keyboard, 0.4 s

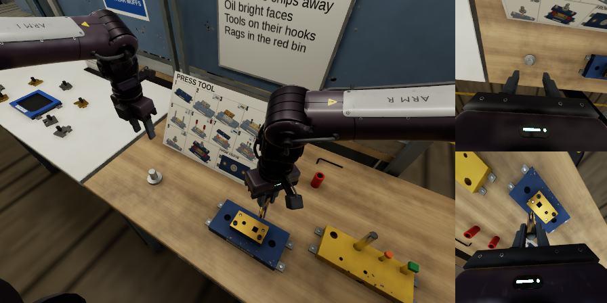R 98 492 270, 0 100 0, -94 0 -34, 19. L -251 445 473, 0 100 0, 86 0 -51, 49. Base. Camera 667, 0 75 66, 100 0 0

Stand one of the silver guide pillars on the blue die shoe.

R> a80 f15 w14 x19
